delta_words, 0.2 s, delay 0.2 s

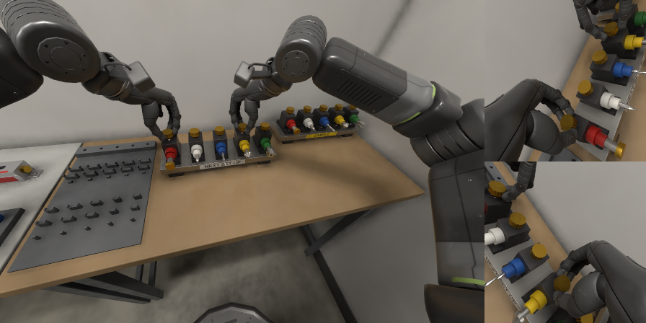R 20 253 378, 0 100 0, -63 0 77, 19, tips 15 30 124, 24 63 125, 6 63 125, -10 43 56, -22 42 51. L -170 251 330, -1 100 0, -39 0 -92, 18, tips 16 -30 124, 24 -63 125, 6 -63 125, -10 -43 56, -22 -42 51. Base. Head -15 31. Camera 362, 5 72 69, 100 -7 0

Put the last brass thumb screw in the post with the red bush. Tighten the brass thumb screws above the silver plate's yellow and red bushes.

R right 0 cw 48 close 15t502509498i499494498m500497499r499500500l500500500 L left 1 down 1 cw 48 close 15t500491497i498506498m500504498r499500501l500500500 B500500500
